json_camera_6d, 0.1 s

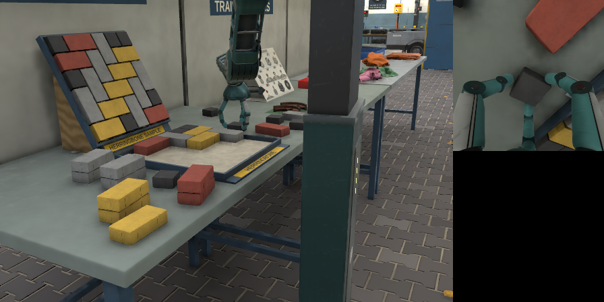R 40 -102 1642, 2 96 29, -45 27 -85, 65, tips 0 -38 153, 36 21 153, -36 21 153. Base. Camera 414, -2 -96 -29
{"arm": {"position": [0.040, -0.102, 1.642], "rotation": [0.892, 0.115, -0.438, -0.452, 0.269, -0.850], "gripper": 0.065, "thumb": [0.000, -0.038, 0.153], "index": [0.036, 0.021, 0.153], "middle": [-0.036, 0.021, 0.153]}, "base": [0.000, 0.000, 0.000]}

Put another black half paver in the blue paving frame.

{"arm": {"position": [0.040, -0.102, 1.642], "rotation": [0.891, 0.117, -0.439, -0.454, 0.269, -0.850], "gripper": 0.046, "thumb": [0.000, -0.032, 0.152], "index": [0.030, 0.017, 0.152], "middle": [-0.030, 0.017, 0.152]}, "base": [0.000, 0.000, 0.000]}
